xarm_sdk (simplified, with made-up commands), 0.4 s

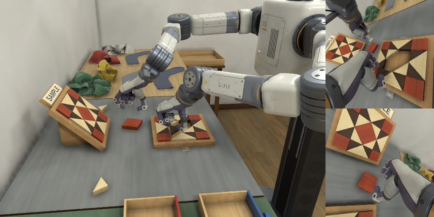R 621 16 53, 0 0 -100, 95 -33 0, 30, tips 16 16 107, 16 78 108, 6 43 74, -10 40 66, -22 39 60. L 484 151 44, -1 0 -100, -69 73 1, 14, tips 17 -26 107, 17 -65 109, 6 -45 63, -10 -43 56, -22 -41 51. Camera 587 899 475, -8 -90 -43, -100 9 0
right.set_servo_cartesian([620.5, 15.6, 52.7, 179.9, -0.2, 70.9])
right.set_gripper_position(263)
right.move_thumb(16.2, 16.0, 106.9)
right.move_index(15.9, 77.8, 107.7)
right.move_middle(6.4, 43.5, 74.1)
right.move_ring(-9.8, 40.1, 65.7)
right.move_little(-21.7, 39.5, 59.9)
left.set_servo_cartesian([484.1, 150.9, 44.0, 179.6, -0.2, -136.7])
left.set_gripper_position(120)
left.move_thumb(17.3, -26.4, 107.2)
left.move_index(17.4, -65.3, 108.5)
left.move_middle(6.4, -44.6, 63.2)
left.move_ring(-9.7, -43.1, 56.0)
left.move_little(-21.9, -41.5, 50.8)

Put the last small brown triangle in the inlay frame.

right.set_servo_cartesian([620.4, 16.1, 52.7, 179.9, -0.2, 70.9])
right.set_gripper_position(265)
right.move_thumb(16.1, 16.2, 106.9)
right.move_index(15.3, 77.7, 107.7)
right.move_middle(6.4, 43.7, 73.7)
right.move_little(-21.6, 39.5, 60.0)
left.set_servo_cartesian([485.0, 147.9, 38.0, 179.9, 0.1, -134.7])
left.set_gripper_position(0)
left.move_thumb(17.3, -28.4, 105.2)
left.move_index(18.3, -61.3, 106.5)
left.move_middle(6.4, -44.6, 65.2)
left.move_ring(-9.7, -42.1, 58.0)
left.move_little(-21.3, -41.5, 51.5)
